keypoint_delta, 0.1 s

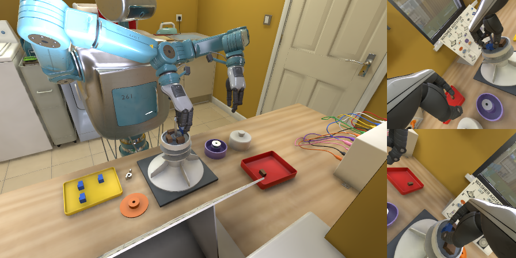R -20 343 520, -1 100 0, 50 0 -87, 9, tips 17 31 124, 16 64 125, 7 45 63. L 153 319 636, 0 100 0, -19 0 98, 18, tips 15 -24 124, 15 -70 126, 6 -44 74. Base. Camera 1328, 2 56 83, 100 -4 0

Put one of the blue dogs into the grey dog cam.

R500506500504500493496500507t501514496i502486496m500500500 L500500500501500495499500504t500500500i500500500m500500500 B500500500
